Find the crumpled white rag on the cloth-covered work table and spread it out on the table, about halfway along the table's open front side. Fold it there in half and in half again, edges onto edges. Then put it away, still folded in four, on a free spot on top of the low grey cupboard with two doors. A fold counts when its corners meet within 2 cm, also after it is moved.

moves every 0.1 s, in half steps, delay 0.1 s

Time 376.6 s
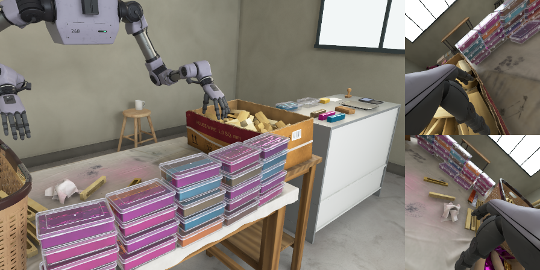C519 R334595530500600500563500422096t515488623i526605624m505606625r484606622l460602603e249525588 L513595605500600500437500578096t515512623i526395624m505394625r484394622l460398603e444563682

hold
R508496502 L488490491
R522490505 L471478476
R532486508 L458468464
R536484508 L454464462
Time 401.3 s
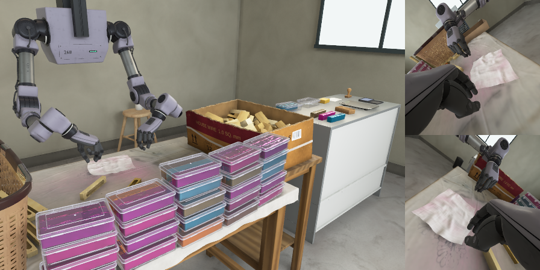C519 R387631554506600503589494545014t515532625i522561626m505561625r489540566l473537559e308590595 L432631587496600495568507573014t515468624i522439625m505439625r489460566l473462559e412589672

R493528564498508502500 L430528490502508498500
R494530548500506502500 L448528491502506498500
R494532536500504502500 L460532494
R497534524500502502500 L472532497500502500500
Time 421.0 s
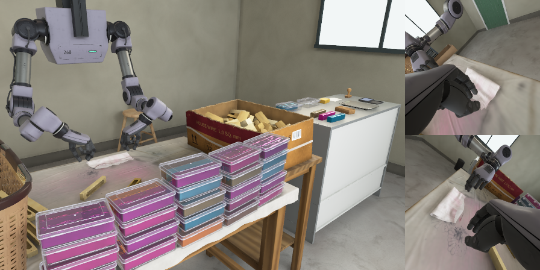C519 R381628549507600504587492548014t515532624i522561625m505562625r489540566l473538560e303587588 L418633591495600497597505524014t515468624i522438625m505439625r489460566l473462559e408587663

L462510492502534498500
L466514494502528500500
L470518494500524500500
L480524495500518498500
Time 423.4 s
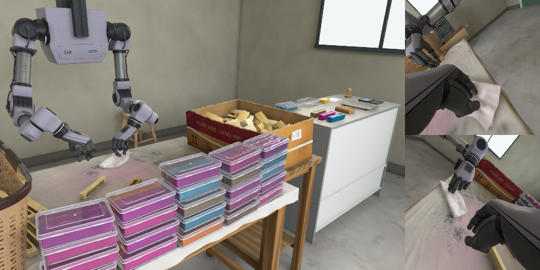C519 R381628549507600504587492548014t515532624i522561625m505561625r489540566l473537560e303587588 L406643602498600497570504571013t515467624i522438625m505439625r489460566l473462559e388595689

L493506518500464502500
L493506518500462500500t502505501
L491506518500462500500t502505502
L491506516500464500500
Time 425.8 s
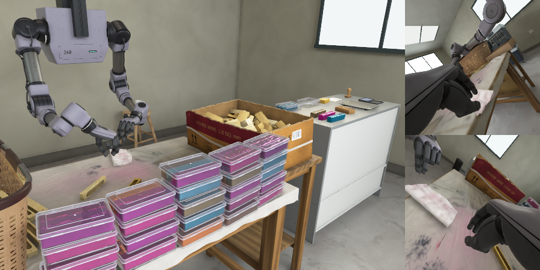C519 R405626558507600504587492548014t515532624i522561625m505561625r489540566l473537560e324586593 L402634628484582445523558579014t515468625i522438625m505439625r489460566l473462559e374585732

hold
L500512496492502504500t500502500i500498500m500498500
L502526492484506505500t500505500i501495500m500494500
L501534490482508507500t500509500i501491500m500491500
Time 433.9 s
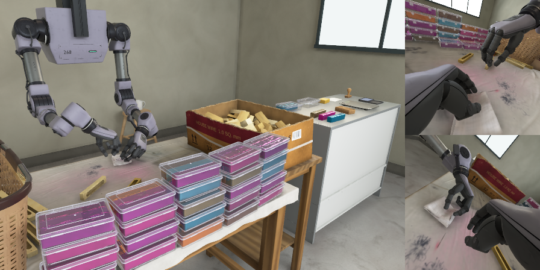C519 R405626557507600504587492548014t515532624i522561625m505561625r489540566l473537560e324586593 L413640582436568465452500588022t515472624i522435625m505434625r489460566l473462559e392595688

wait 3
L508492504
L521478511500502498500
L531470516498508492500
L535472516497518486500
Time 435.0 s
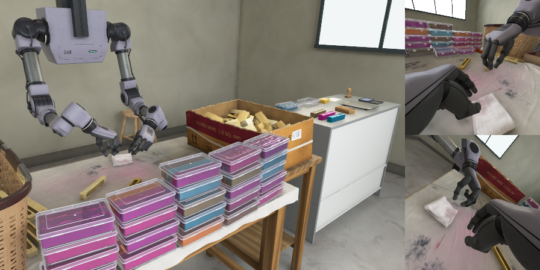C519 R405626557507600504587492548014t515532624i522561625m505561625r489540566l473537560e324586593 L423633587442578476473510596022t515471624i522435625m505434625r489460566l473462559e404594688

L525490511494546466500
L525490511494546466500
L525490511494548464500
L523492511494546464500
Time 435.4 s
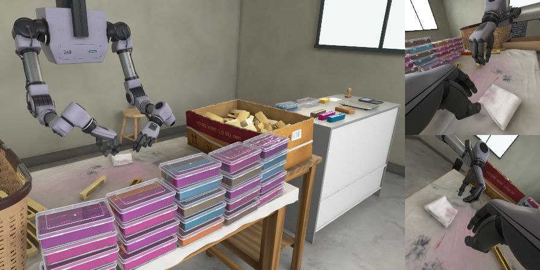C519 R405626557507600504587492548014t515532624i522561625m505561625r489540566l473537560e324586593 L429632590458590488510518598022t515471624i522435625m505434625r489460566l473462559e412591684

L523492511494546466500
L523492511494546466500
L523492511494546466500
L523492513494546466500
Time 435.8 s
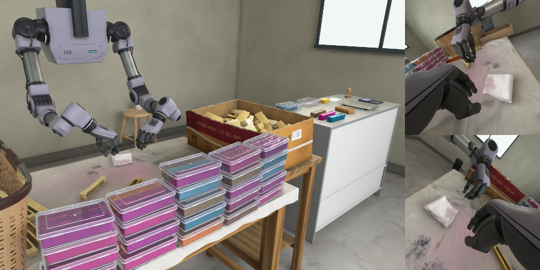C519 R405626557507600504587492548014t515532624i522561625m505561625r489540566l473537560e324586593 L435630592480598494546515587022t515471624i522435625m505434625r489460566l473462559e417589681

L518492509493536472500
L508496504497518486500
hold
hold
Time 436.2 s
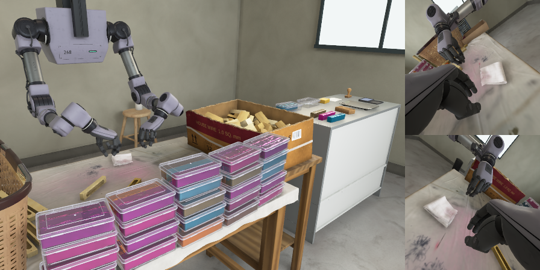C519 R405626557507600504587492548014t515532624i522561625m505561625r489540566l473537560e324586593 L438629594495600493566509575022t515471624i522435625m505434625r489460566l473462559e418589680

hold
L460508490502506500500t500497500i500502500m500503500
L421516480504514498500t500499500i500499500m500501500
L401520477504518496500t500494499i500502500m500503499r500500499l500500499
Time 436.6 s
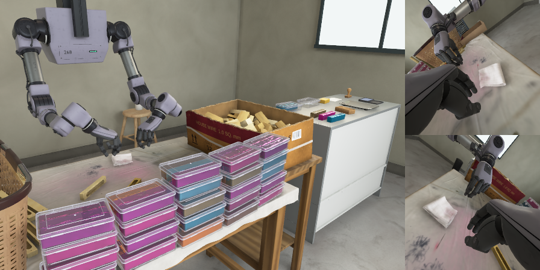C519 R406626558507600504587492548014t515532624i522561625m505561625r489540566l473537560e324586593 L431631592495600495569507572019t515470624i522436625m505436625r489460566l473462559e413590677

L409518477502516496500t500499500m500502500r500499500l500500501
L429522484502514498500t500499500i500501500m500501500r500499500l500500501
L447526487502510498500t501494498i500503499m500503499r500500499l500500499
L460530490502506498500t500500501i500502500m500501500r500501500l500500499
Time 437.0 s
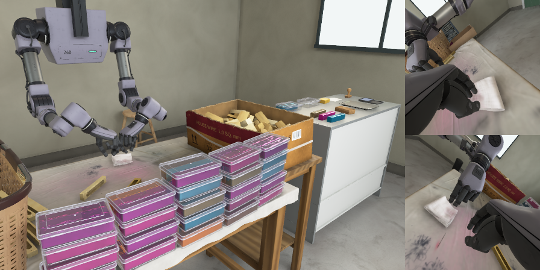C519 R405626557507600504587492548014t515532624i522561625m505561625r489540566l473537560e324586593 L415636589497600497576504564015t515467624i522437625m505438625r489459566l473463560e400592673

L474534495502504498500t500498500i500501500m500501500
L488538497t500495499i500502500m500503500r500500498l500500498
L498536500t500501501i500500501m500500501r500500501l500500501
L502522502t500503501r500500501
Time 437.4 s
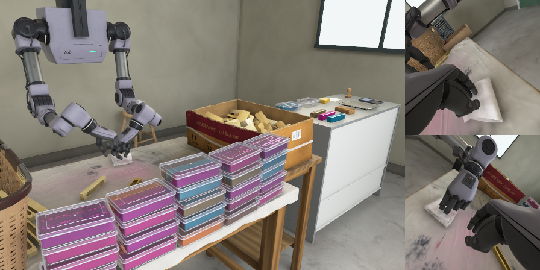C519 R405626557507600504587492548014t515532624i522561625m505561625r489540566l473537560e324586593 L411643588498600498578503563008t515463623i522439625m505440625r489460564l473463558e398592671

L498508506
L489506523500496500500t499506501i500499500
L480506541500492500500
L473506553500490500500t499507501m500498500
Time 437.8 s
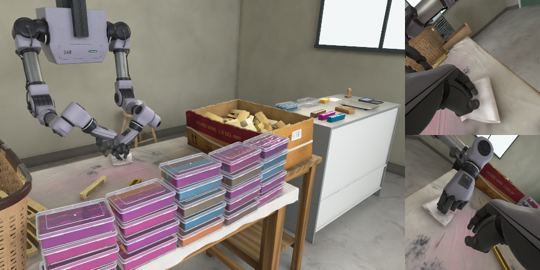C519 R405626557507600504587492548014t515532624i522561625m505561625r489540566l473537560e324586593 L409643591498600497576504565010t515465624i522440625m505440625r489460566l473463560e395593676

L471506553502490502500
L473506549502490502500t500507502
L475506551502490500500i500498501
L473506553500492500500t502506502m500499501
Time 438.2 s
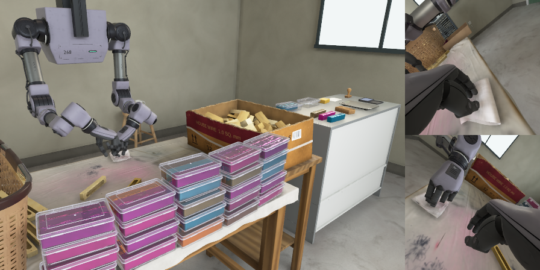C519 R405626557507600504587492548014t515532624i522561625m505561625r489540566l473537560e324586593 L404643601498600497571504571014t513467624i522439625m505438625r489460566l473462560e387595687

L473508551500492500500i500498500m500500501
L482508535502494502500m500501500
L489504519t503505501
R498500502 L495488512500498502500
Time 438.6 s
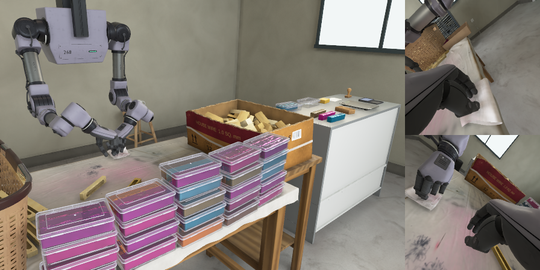C519 R405626557507600504587492548014t515532624i522561625m505561625r489540566l473537560e324586593 L401643608498600497568504573015t514469625i522437625m505439625r489460566l473462560e383595694

R496500506 L497470512496494504500t503504501i500501500
R491500512 L499464516490488505500t501500500
R489500513 L499472522486484507500t499496499
R485500517 L499482528482482509500
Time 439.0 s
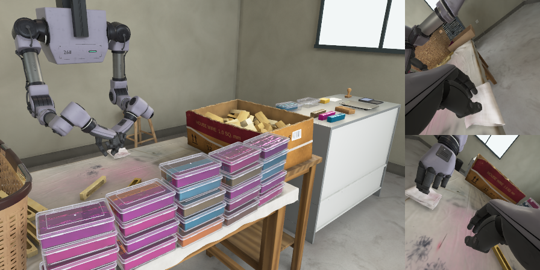C519 R404626559507600504587492548014t515532624i522561625m505561625r489540566l473537560e322587594 L400637611495599490562511578018t516471625i522438625m505439625r489460566l473462560e382595701

R483500521 L498490532477478511500
R483500521 L498494534475476513500
R483502523 L496496534475474513500
R481500521 L496496534475474513500
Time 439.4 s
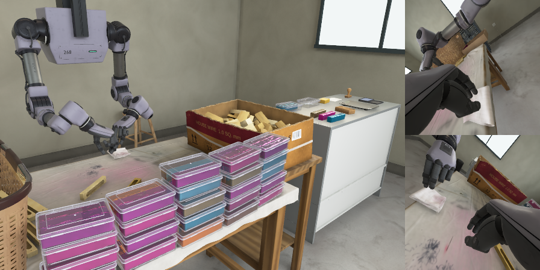C519 R400626564508600504587492548014t515532624i522561625m505561625r489540566l473537560e319590598 L400635617489595472546529584015t515468624i522438625m505439625r489460566l473462560e380592717

R481500521 L496496532475476511500
R483500521 L498498532475476511500
R483500521 L498498534475474511500
R481502523 L496498534475474511500
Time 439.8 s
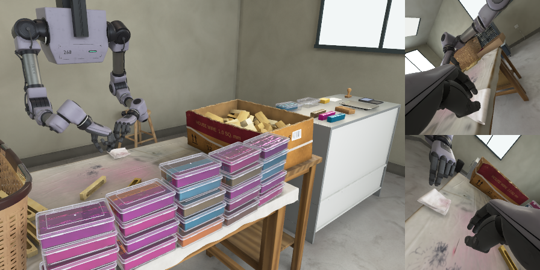C519 R397625568507600504587492548014t515532624i522561625m505561625r489540566l473537560e315592603 L399634623488588454528548583015t515468624i522438625m505439625r489460566l473463560e373587729

R483500521 L496498532477476511500
R489500511 L497500518488486507500
L500500506494494502500
hold
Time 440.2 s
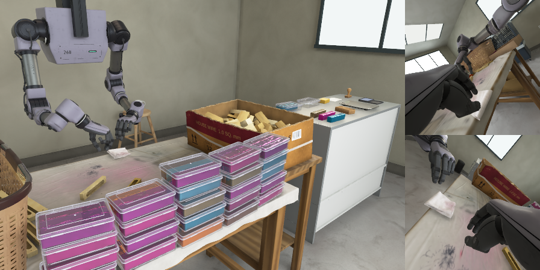C519 R394626571507600504587492548014t515532624i522561625m505561625r489540566l473537560e313592605 L399633627489582443516558580015t515468624i522438625m505439625r489460566l473462560e367583732

L500500498500500500500
hold
hold
R500500500 L498514496492496500500t500502500i500498500m500498500
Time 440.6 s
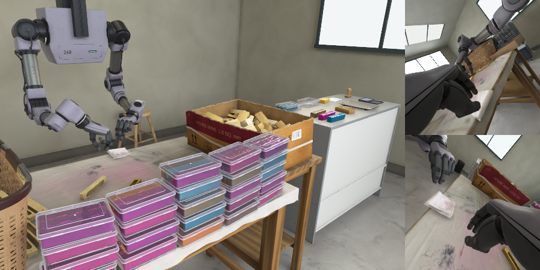C519 R394626571507600504587492548014t515532624i522561625m505561625r489540566l473537560e313592605 L399633627489582443515558580015t515468624i522438625m505439625r489460566l473462560e367583732

L496526492484492501500t500505500i501495500m500494500
L493532490480490503500t500508500i501491500m500491500
L493532490480490501500t500510500i501489500m500489500
L495532490480490501500t500511500i501489500m500489500
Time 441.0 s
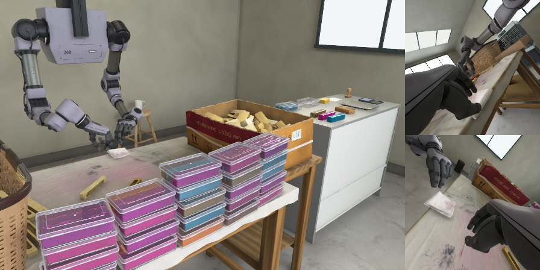C519 R394626571507600504587492548014t515532624i522561625m505561625r489540566l473537560e313592605 L398639625492573432510568573030t515476625i523430625m505430625r489460566l473463560e362584726

L495532490480490501500t500509500i501492500m500491500
L495532490482490501500m500495500
L495530490482490501500i500498500
L495526488484492501500
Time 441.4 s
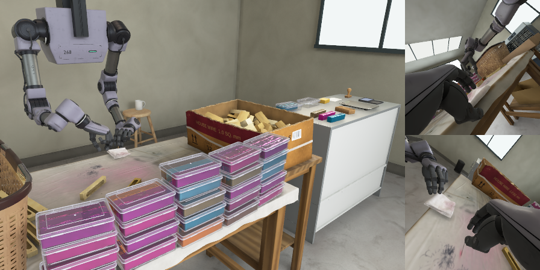C519 R394626571507600504587492548014t515532624i522561625m505561625r489540566l473537560e313592605 L397645622497563422504578562047t515484625i523422625m505422625r489460566l473462560e360586719

L497522482488494501500
L497514476492496502500
L499506472
L500502470
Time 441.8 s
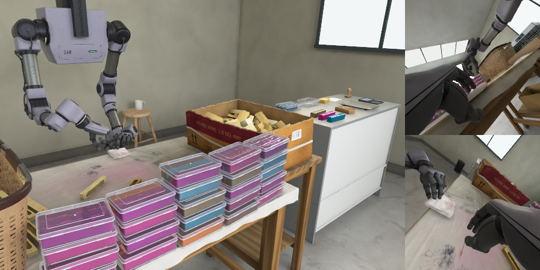C519 R394626571507600504587492548014t515532624i522561625m505561625r489540566l473537560e313592605 L397648617499557418501582557047t515484625i523422625m505422625r489460566l473462560e361589712

L499500472
L499500482
hold
hold
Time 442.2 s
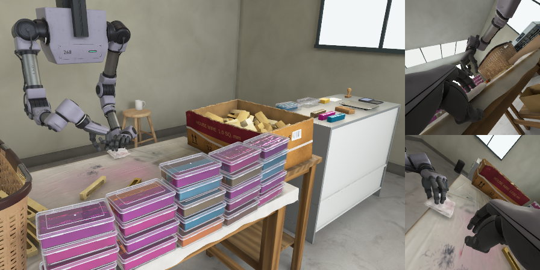C519 R394626571507600504587492548014t515532624i522561625m505561625r489540566l473537560e313592605 L396648613499557418501582557047t515484625i523422625m505422625r489460566l473463560e361589709

hold
hold
L500498500t500497500i500501500m500502500
L500496500t500494500i500505500m500505500
hold
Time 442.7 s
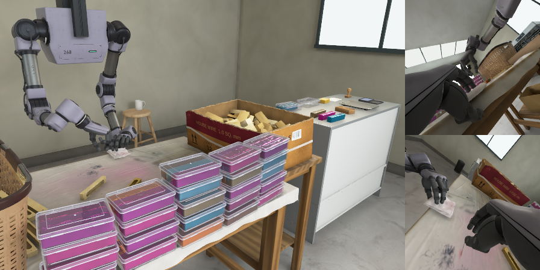C519 R394626571507600504587492548014t515532624i522561625m505561625r489540566l473537560e313592605 L396648613499557418501582557044t515482625i523423625m505424625r489460566l473462560e361589709

L500496500t500495500i500505500m500505500
Lt500496500i500505500m500505500
L500496502t500496500m500505500
L500496502t500496500i500504500m500505500
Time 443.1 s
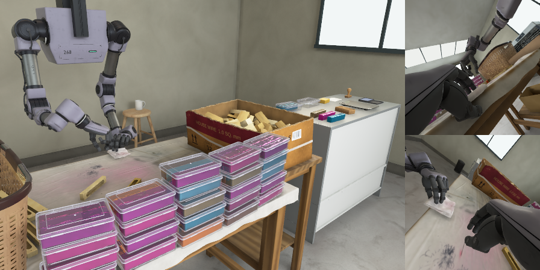C519 R394626571507600504587492548014t515532624i522561625m505561625r489540566l473537560e313592605 L396647613498557418501582557032t515477625i523430625m505430625r489460566l473462560e360589710

L502496502t500496500i500504500m500505500
L502496500t500495500i500504500m500505500
L500496500t500495500i500504500m500505500
L500496500t500494500i500504500m500505500
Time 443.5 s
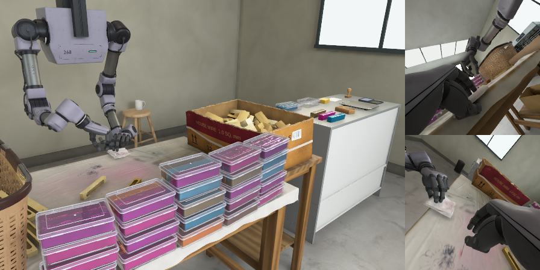C519 R394626571507600504587492548014t515532624i522561625m505561625r489540566l473537560e313592605 L396646614498557418501582557023t516473625i522434625m505436625r489460566l473462560e360589710

L500496500t499494499i500504500m500505500
Lt499493499i500505500m500505500
L502496498t499493499i500505500m500505500
L502494498i500505500m500505500
